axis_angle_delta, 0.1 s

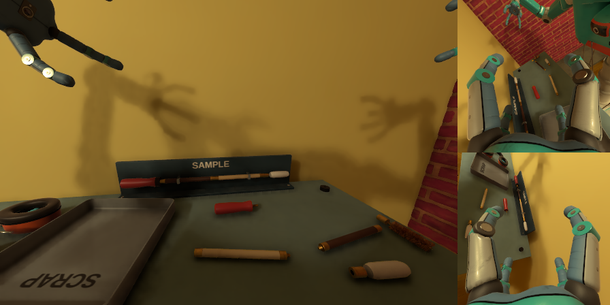R 386 -440 1203, 57 70 -42, 77 -63 -1, 119, tips 0 -66 124, 66 0 124, 0 66 124, -66 0 124. L 438 147 1198, -15 -92 -36, -96 5 27, 119, tips 0 66 124, 66 0 124, 0 -66 124, -66 0 124. Base. Camera 169 -14 1092, 96 -14 -24, -15 -99 0

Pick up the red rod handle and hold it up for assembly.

right position: 0.8 3.9 -2.2; rotation: -0.80 0.58 -0.15 3.4; gripper: 10.2; thumb: 0.0 0.9 -0.1; index: -1.0 0.0 -0.1; middle: 0.0 -1.0 -0.1; ring: 1.0 0.0 -0.1
left position: -0.7 1.0 -3.3; rotation: -0.32 0.84 0.44 13.5; gripper: 10.2; thumb: 0.0 -0.9 0.0; index: -1.1 0.0 0.0; middle: 0.0 1.1 0.0; ring: 1.1 0.0 0.0
